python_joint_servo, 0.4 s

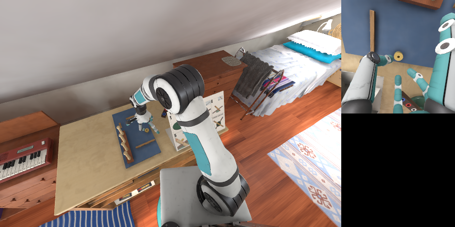R joints -36 36 102 0 42 57, 498 318 95, 0 0 -100, 93 -36 0, 46, tips 0 -31 147, 112 -37 129, 19 25 146, -18 25 147, -107 -35 135. Torso joints 689. Base. Camera 17 183 828, 61 -5 -79, -8 -100 0
arm.servo_j([-0.627, 0.623, 1.776, 0.001, 0.741, 0.994])
arm.gripper.move(0.046)
arm.move_thumb(0.000, -0.031, 0.147)
arm.move_index(0.112, -0.037, 0.129)
arm.move_middle(0.019, 0.025, 0.146)
arm.move_ring(-0.018, 0.025, 0.147)
arm.move_little(-0.107, -0.035, 0.135)
torso.move(0.689)
base.move(0.000, 0.000, 0.000)

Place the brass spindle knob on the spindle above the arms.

arm.servo_j([-0.628, 0.660, 1.770, 0.004, 0.711, 0.992])
arm.move_index(0.112, -0.036, 0.129)
arm.move_little(-0.110, -0.036, 0.131)
